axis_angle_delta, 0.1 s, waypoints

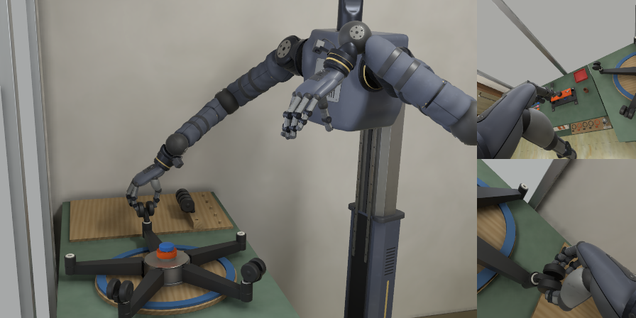R 542 -367 128, 0 -7 -100, 98 -22 1, 45, tips 12 17 124, 23 76 126, 5 77 126, -13 76 121, -28 71 109. L 441 330 509, 0 0 -100, -100 0 0, 96, tips 15 12 123, 21 -106 124, 4 -106 125, -13 -107 122, -28 -104 102. Base. Camera 1242 1353 796, -50 -82 -27, -86 52 2

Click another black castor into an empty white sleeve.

right position: -0.1 -0.1 0.0; rotation: 0.33 0.53 0.78 0.3; gripper: 5.2; thumb: 0.0 -0.4 0.0; index: 0.1 0.4 0.0; middle: 0.0 0.4 0.0; ring: 0.0 0.4 0.0; little: 0.0 0.5 0.0
left position: -0.1 0.0 0.0; rotation: 0.82 -0.58 0.05 0.1; thumb: 0.0 0.0 0.0
base: 0.0 0.0 0.0
